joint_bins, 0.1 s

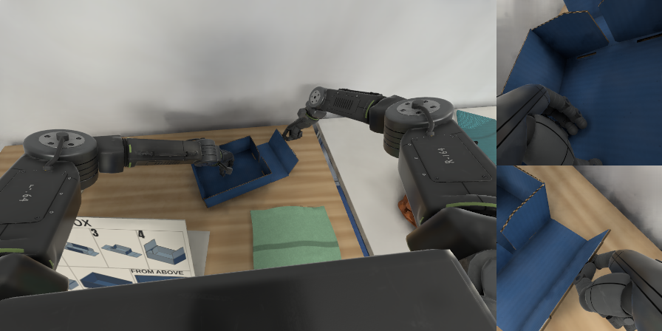R joints 78 31 -112 49 125 -60 -9, 558 -222 73, -60 14 -78, 76 41 -51, 0, tips 27 68 72, 24 93 102, 5 34 54, -9 31 50, -18 32 46. L joints 74 24 -114 86 47 -40 57, 509 38 18, -12 8 -99, -84 52 14, 36, tips 13 -14 104, 18 -62 105, 4 -64 105, -10 -64 102, -23 -66 92. Torso joints 772. Base. Head -6 57. Camera 116 -8 649, 54 -5 -84, -10 -99 0

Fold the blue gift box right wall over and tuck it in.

128 128 129 126 129 126 127 0 128 128 128 128 128 128 128 128 128 128 128 128 128 128 128 128 128 128 128 128 128 128 137 128 128 128 128 128 128 128 128 128 128 128 128 128 128 128 128 128 128 128 128 128
